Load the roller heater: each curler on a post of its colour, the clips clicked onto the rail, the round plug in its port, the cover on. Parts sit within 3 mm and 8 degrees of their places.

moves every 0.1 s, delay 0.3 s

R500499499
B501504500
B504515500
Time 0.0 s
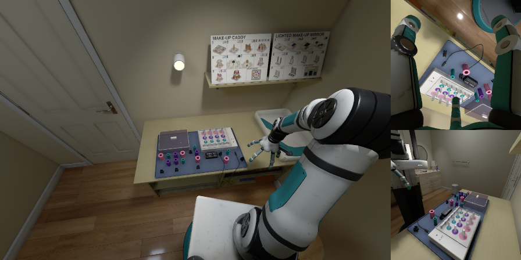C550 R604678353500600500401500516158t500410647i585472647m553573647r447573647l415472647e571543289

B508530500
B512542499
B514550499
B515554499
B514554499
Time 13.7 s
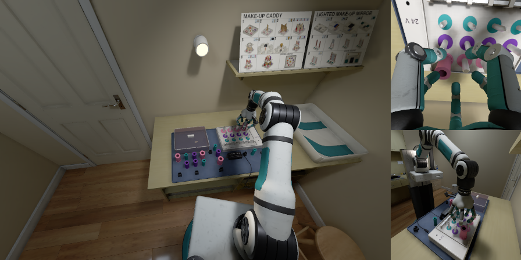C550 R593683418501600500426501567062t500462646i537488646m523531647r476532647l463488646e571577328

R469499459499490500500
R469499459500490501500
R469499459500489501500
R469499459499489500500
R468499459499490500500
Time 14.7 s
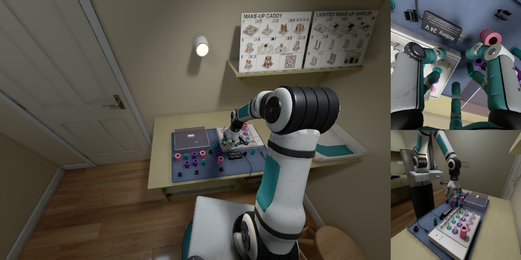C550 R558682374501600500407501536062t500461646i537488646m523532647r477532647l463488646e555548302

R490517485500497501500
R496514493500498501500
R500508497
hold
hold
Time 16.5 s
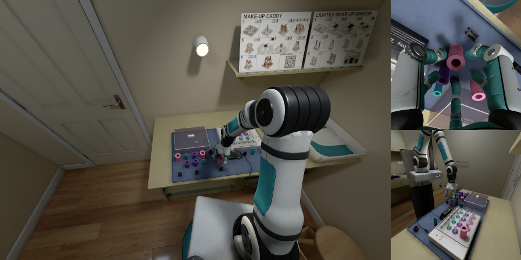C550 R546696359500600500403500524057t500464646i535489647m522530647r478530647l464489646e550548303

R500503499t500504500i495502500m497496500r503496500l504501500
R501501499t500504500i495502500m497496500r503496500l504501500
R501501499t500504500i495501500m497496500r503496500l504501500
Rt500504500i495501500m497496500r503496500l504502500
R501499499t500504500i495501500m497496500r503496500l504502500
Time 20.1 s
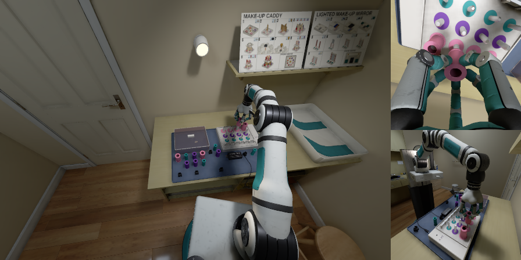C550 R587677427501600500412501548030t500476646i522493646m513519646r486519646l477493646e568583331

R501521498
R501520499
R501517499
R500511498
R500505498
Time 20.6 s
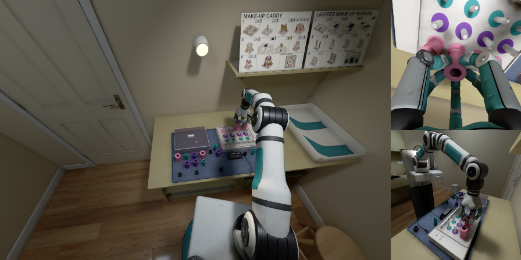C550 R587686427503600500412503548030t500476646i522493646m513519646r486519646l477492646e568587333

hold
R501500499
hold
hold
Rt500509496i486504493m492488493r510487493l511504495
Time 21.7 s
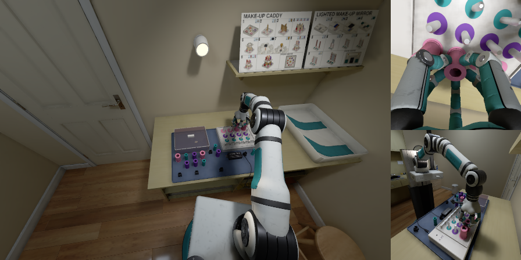C550 R587692427503600500412503548032t500476647i522493646m513519646r485519647l476492647e568590334

R500487498t500493500i508497500m505506500r495506500l493497500
R495479495t500490500i511496500m507509500r494509500l490497500
R488473489500498501500t500489500i512496500m507510500r494510500l489497500
R475476479500497501500t500493500m505507500r496507500l493498500
R465485470500496500500
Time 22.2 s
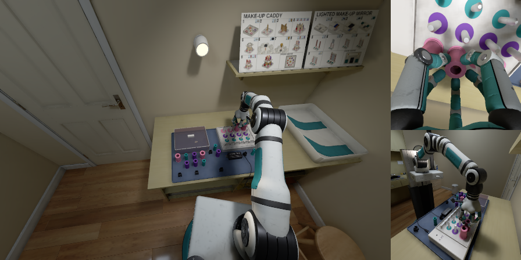C550 R587689427503600500412503548039t500472647i525492646m516522646r483522647l473491646e568588333

R459492466500496500500
R458497465499496501500
R458499465499495501500
R458499466500494501500
R459499465500494501500
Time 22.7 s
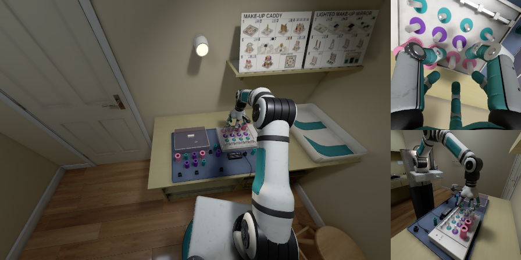C550 R572679415503600501410502543061t500461647i537488646m523532646r477532647l463488646e561570324

R459499465499495501500
R459499465499495501500
R458499465499494500500
R458500466499494500500
R459501466500495501500
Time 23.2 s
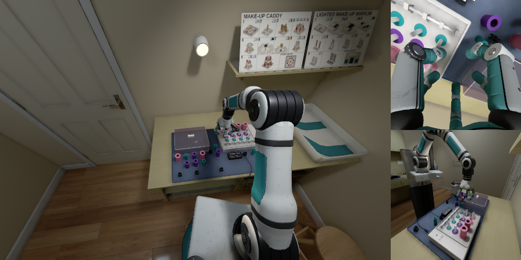C550 R549680397501600501406501533062t500461647i537488646m523532646r477532647l463488646e551557313

R460505466500496501500
R461510467499496501500
R469517474499496501500
R479522481500497501500
R489521489500498501500
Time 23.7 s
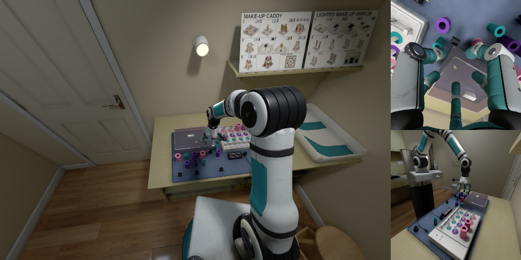C550 R526681378501600501403501524062t500461647i537488646m523532646r477532647l463488646e542550304

R496516495
R499507498
hold
R501499499
hold
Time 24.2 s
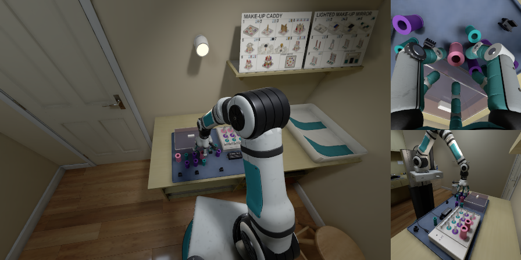C550 R515691370501600500402501519062t500461647i537488646m523532646r477532647l463488646e536552305

R501500500t500502500i499501500m499499500r501498500l501500500
R501508500t500505500i496502500m497496500r503495500l504501500
R501517500
R501520500t500505500i496501500m498496500r503496500l504502500
R501518499t500505500i495501500m497496500r503496500l504502500
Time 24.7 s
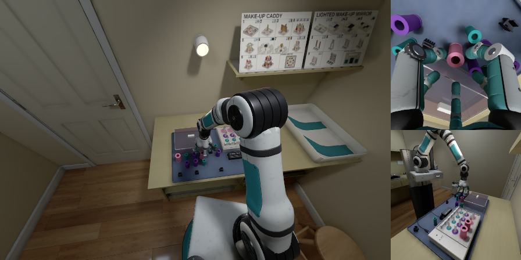C550 R515692370500600500402500519061t500462647i537488646m523532646r477532647l463488646e536552306

R501513498t500505500m497496500r503496500l504501500
R501507498t500505500i496501500m497496500r503496500l504501500
R501507499t500505500i495502500m497496500r502496500l503502500
Rt500505500m497496500r502496500l503502501
R501500500t500505500i496501500m497496500r502496500l502502501
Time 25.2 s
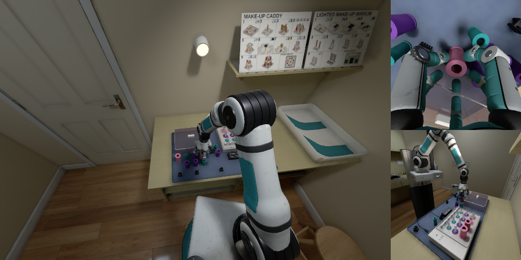C550 R515701370500600501402500519046t500470647i531490647m519526647r483525646l470489646e534557311

R501500499t500505500i496501500m497496500r502496500l503502501
Rt500501500i496501500m497496500r500499500l504502500
R500497499t500499500i496501501m500499500l505502500
R500491499i501500500m500500499l505502499
R501482499t500506498i496501498m497495498r504494498l505502498
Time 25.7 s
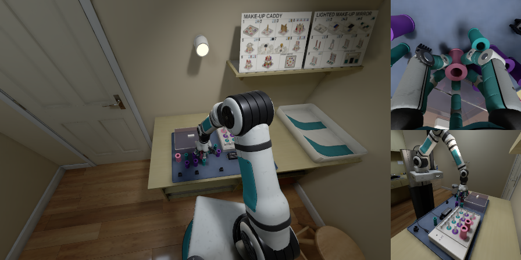C550 R515703370500600500402500519034t500476647i526492646m515521647r486521647l475491647e534558312

R501471498t500511496i489504494m492489494r508489494l511504494
R502463499t500514494i484505492m489485491r510485491l515505491
R508459506500501500500t500512494m489485491r510486491l515505491
R516460514500503500500t500512494i484505492m489485491r510485491l515505492
R525469522499504500500t500513493i483505491m488484490r511484490l516506491
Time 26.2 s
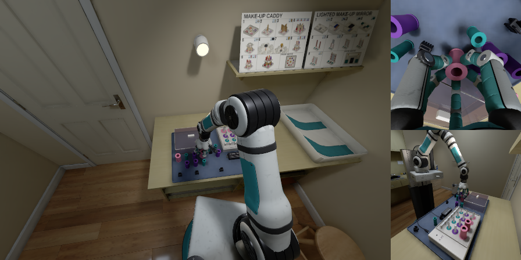C550 R515696370500600500402500519032t500477647i524492646m515520647r486520647l478493647e535554308

R532480529499505500500
R536489532500505500500
R536494533501505500500
R536497533500506500500
R537498533500506500500
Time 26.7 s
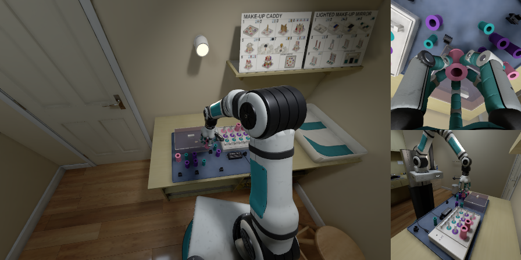C550 R525678380500600499403500525031t500478646i523493646m514520647r486519646l479493646e542550304

R537499533501506500500
R537499533501506499500
R537499533501506499500
R537499533501506500500
R537499532500506500500
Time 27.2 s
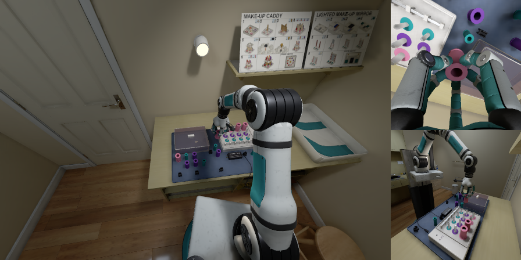C550 R545677398499600499406500535031t500478646i523493646m514520647r486519646l479493646e550557314

R536499532500505500500
R532499528501504500500
R526499523501503500500
R519499516
R513499510501501499500
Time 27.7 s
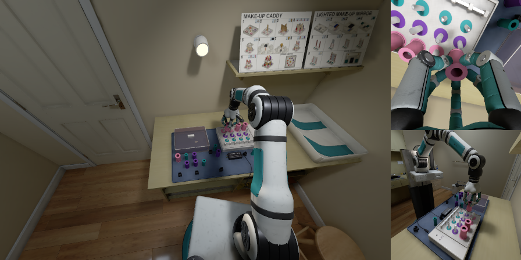C550 R565677417500600499411500545031t500478646i523493646m514520647r486519646l479493646e558570325

R507499505
hold
hold
hold
hold
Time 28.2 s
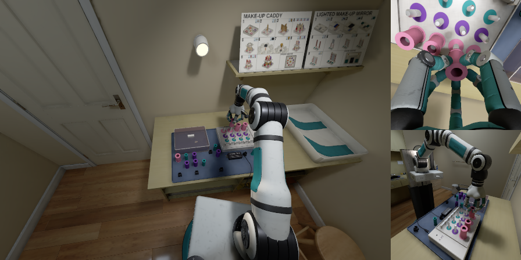C550 R574677426500600500412500548031t500478646i523493646m514520647r486519646l479493646e562579330

R501502499499500500500i484506491m487484489
R501505499498500500500
R501508499
R501511499
R501517498500500500500
R501521498
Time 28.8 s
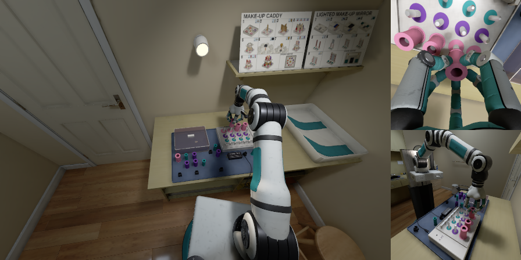C550 R574678426500600498412501548031t500478646i523493646m514520646r486519646l479493646e562581331

R501520499
R501516499i484505492l515505492
R501510498
R501505498
hold
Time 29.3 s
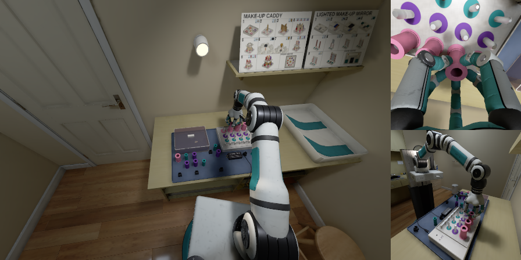C550 R574688426501600498412502548031t500478646i523493646m514520646r486519646l479493646e562585333

R500500499
hold
hold
R501499499t500510495i488504494m491487492r509488493l512505494
Rt500503499i496501499m497495498r503496498l504502499
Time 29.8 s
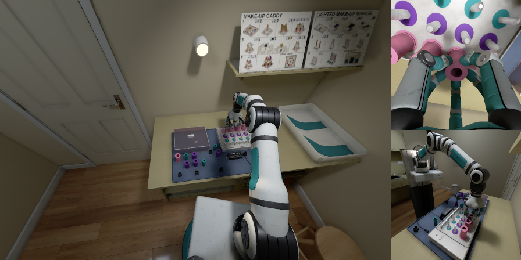C550 R574691426501600498412501548031t500477646i523493646m514520646r486519646l479493646e562587334

R501500499t500499500i501500500m500501500r500501500l499500500
Rm500501500
R501499498t500499500m500501500r499500500
R501497499i500500499r499500500l499500500
R501492499t500497500i503499500m501502500r498502500l497499500
R499487498t500492499i507497499m504505499r496506499l493498499
R493481494t500489499i510496500m506508499r495508499l490497499
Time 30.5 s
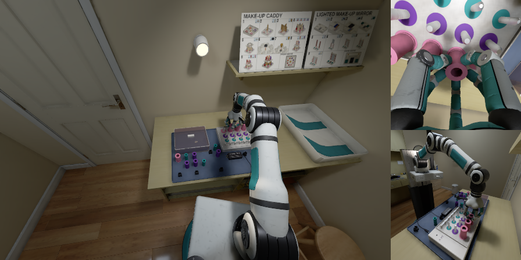C550 R574691426501600498412501548035t500475647i524493646m515522647r485521647l477492647e562587334

R484478488500499500500t500488500i512496501m507509500r494509500l489496500
R470484480500498500500i508497501
R459492474500497500500i504499501
R455496471500497500500t500499500
R455498471500497500500m501500500r499501500l499500500
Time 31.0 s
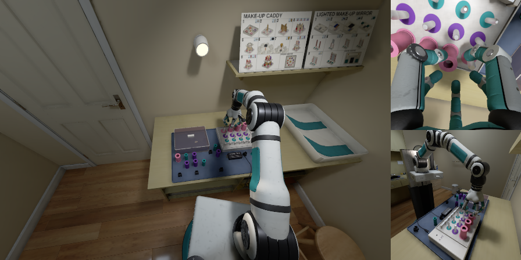C550 R569683422501600498412501547056t500463646i535489646m521529646r479529646l467489646e560580331

R455499471500497501500
R455499471500497501500
R455499470500496501500
R454499471500496500500
R454499471500496500500
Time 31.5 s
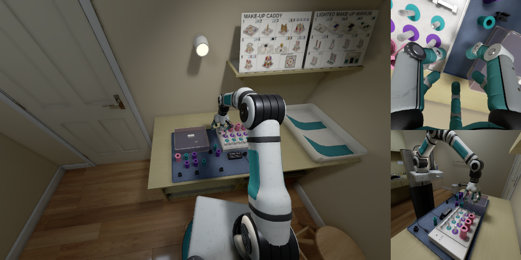C550 R544682407501600499409501542061t500461646i537488647m523531647r477531647l464488646e550566322

R455499471499496501500
R455498471500496501500
R455499471500496501500
R455499471500496501500
R455499471500497500500
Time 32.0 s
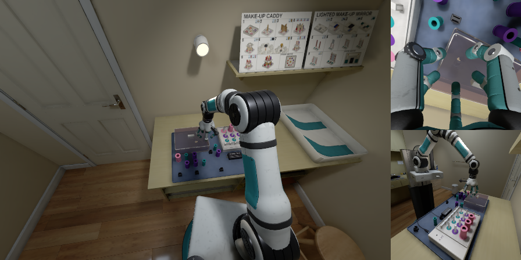C550 R518682392501600499406501535062t500461646i537488647m523531647r477531647l463488646e539559314

R455498471500497500500
R455499471500496501500
R455502472500497501500
R457505472500497501500
R464512476
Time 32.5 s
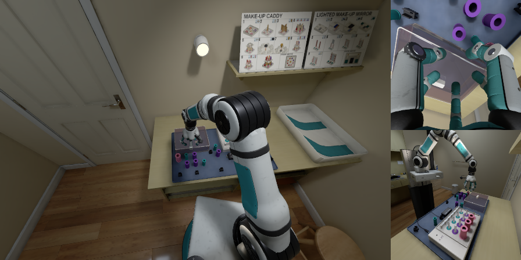C550 R493682376501600500404501529062t500461646i537488647m523531647r477531647l463488646e529555306

R473517482500498501500
R485518490
R495514495
R499507498
hold
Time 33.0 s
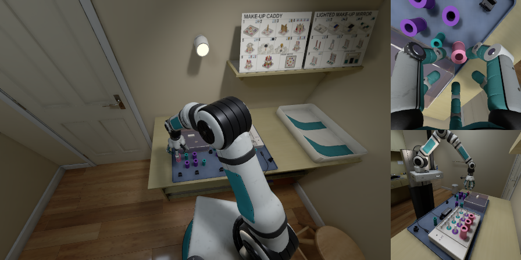C550 R473689364500600500403500524062t500461646i537488647m523531647r477531647l463488646e518557303

R501499499
hold
R501501499t500501500i498501500m499499500r501499500l501501500
R501509499t500505500i495502500m497496500r503496500l504502500
R500517500
R500519500500499500500t500505500i495501500m497496500r503496500l504501500
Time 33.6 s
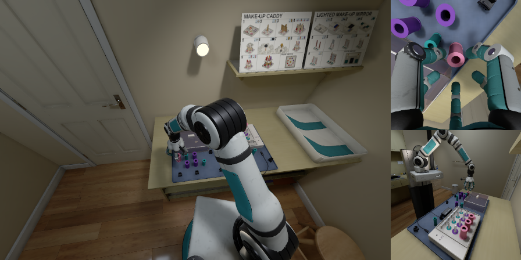C550 R472692364500600500403500524062t500461646i537488647m523531647r477531647l463488646e517559304

R501517499t500505500i494501500m497496500r503496500l504501500
R501512499500500500500t500504500i495501500m497496500r503496500l504501500
R501508499t500504500i495502500m497496500r503496500l504501500
R501504499t500504500i495502500m497496500r503496500l503502501
R501501499t500504500i495502500m497496500r503496500l502502501
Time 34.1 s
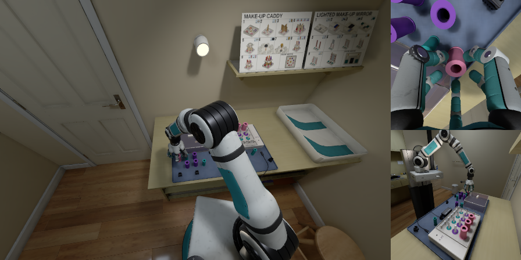C550 R472700364500600500403500523050t500467646i531490647m520527647r480527647l468490646e514563307

R501500499t500504500i494502500m497496500r503496500l503502501
R501500499t500505500i494502500m497496500r503496500l504502500
Ri494502500m497496500r503496500l505502500
R501496499t500505500i499500499m499499500r500500499l505502500
R501489499t500503499i493502497m497496498r503495498l505502498
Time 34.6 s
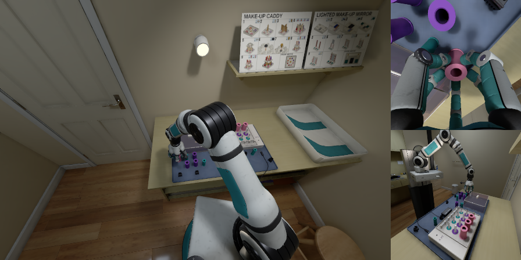C550 R472703364500600500403500523035t500474646i523492647m515521647r485521647l475491647e513565308

R501481499t500507496i487504493m492490494r508489494l511504494
R502469500t500508495i484505492m491487492r510487493l513504492
R506461503500501500500r509488493
R517459510500502500500m492489493
R529462518500503500500l512504494
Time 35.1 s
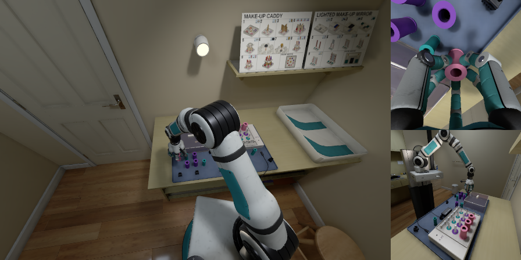C550 R472697364500600500403500523032t500477646i522493647m514519647r485520647l477492647e515563306

R538471524500504500500i486505493
R543481528500504500500t500509496i485506492m492489493l513505494
R545490529500504499500t500508496i486505493m492489494r509490494l512505494
R546494529500504499500
R546497529500504500500t500509496i484506492m492488493r510488493l514505493
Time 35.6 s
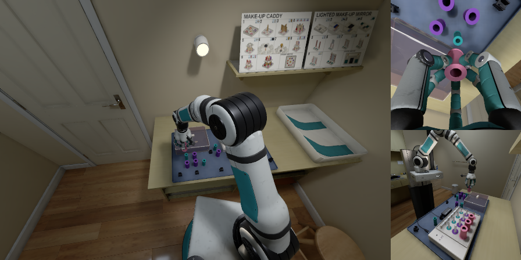C550 R486678374500600500404500529031t500477646i522493647m514519646r486519647l477492646e525554302

R546498530500504500500t500508496i486505493m492489494r508489494l512504494
R546499530500504499500
R547499529501504499500t500509496i485505492m492488493r509489493l513505493
R546499530501504500500t500508496i486505493m493489494r509490494l512504494
R546499529500504500500
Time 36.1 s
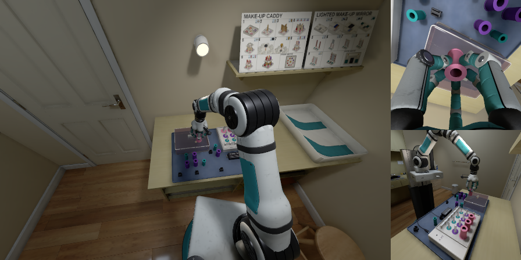C550 R511676391500600499407500536031t500477646i522493647m514519647r486519647l477492646e535556309

R546499529500504500500
R546499530501504499500t500509496i485506492m492489493r509489493l513505494
R547499530501504499500t500508497i486505493m492489494r509489494l512504495
R545499529501503500500t500509496i485506492m492488493r509489493l513504494
R540499525501503500500t500508496i486505493m492489494r509490494l512504494
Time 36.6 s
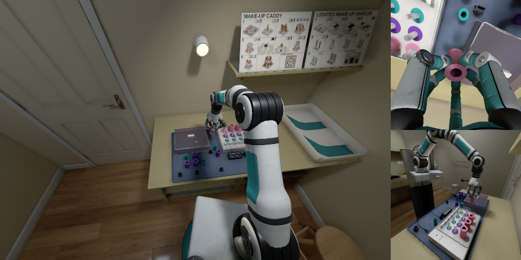C550 R536677407500600499410500543031t500477646i522493647m514519647r486519647l477492646e545562318

R534499521
R524498515
R516498509500501500500
R508499503
hold
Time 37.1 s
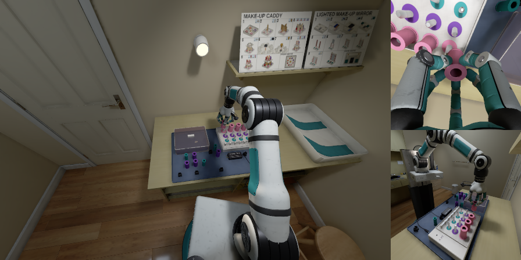C550 R557677422500600500412500547031t500477646i522493647m514519647r486519647l477492646e554573327

hold
hold
R501502499500500499500
R501505498499500499500
R500509498
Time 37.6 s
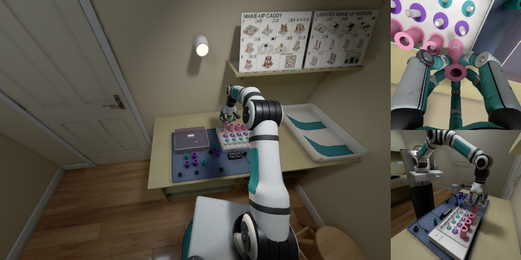C550 R560677424500600499412500548031t500477646i522493647m514519647r486519647l477492646e556576329

R501511499
R501516499
R501521499
R501521498
R501516498
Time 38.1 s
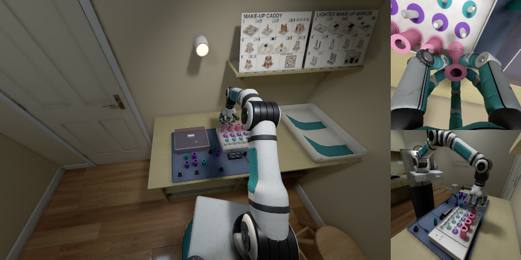C550 R560681424501600498412501548031t500477646i522493647m514519647r486519647l477492646e556578330

R501510499
R501506499
hold
hold
hold
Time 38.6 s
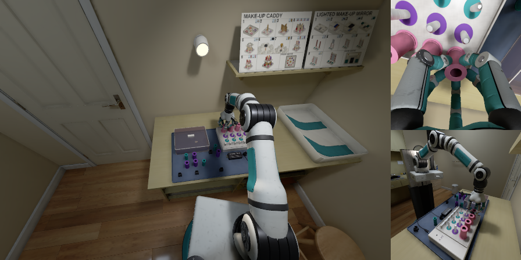C550 R560691424501600498412501548031t500477646i522493647m514519647r486519647l477492646e556583333

hold
R501499498t500506497i489504495m494491495r507492495l509503496
R501500498t500502500i496502499m498497499r502497499l503501499
Rt500499500i501500500m500501500r500501500l499500500
R501499499
Rm501501500r500501500
R501497499t500499500i501500500r500501500l499500500
R501492499t500497500i503499500m502502500r498502500l497499500
R500487498t500493500i508497499m504506499r496506499l493498499
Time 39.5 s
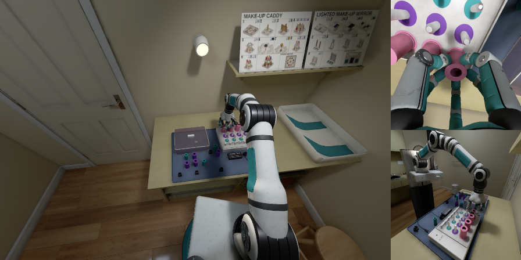C550 R560691423501600499412501548035t500475646i523492648m515520647r485521647l476492647e556583333

R498480493500498500500t500490500i510497499m505508499r494507499l491497499
R496475486500495500500t500493500l493498500
R492477471500492500500m503504500r497503500
R488484458500489500500t500499500i502499500
R485491452500487500500
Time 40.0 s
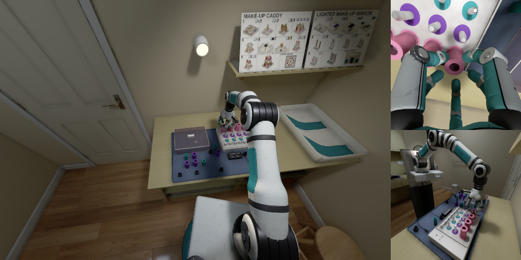C550 R559685422501600499411502546049t500467646i531490647m519526646r481526646l469490646e556580331

R485496450500486501500
R485499450500486501500
R485501451500486500500
R485506451499486500500
R486512454499487501500
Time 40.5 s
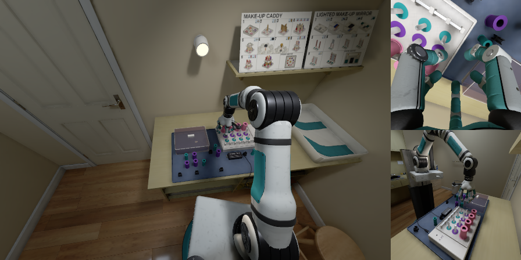C550 R552679399501600500403501524054t500465646i534489647m521529646r479528646l467489646e553560317

R490518463500490501500
R493522474500492500500
R496520486500495500500
R499515494500497500500
R501508497
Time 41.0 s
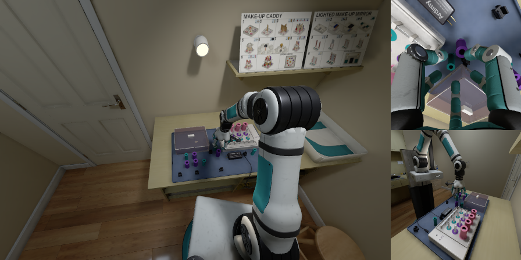C550 R545685377500600500400500503054t500465646i534489647m521529646r479528646l467489646e550550305

hold
hold
R501508499t500501500i498501500m499499500r501500500l501500500
R501518499t500504500i495502500m498497500r503497500l504501500
R501521499
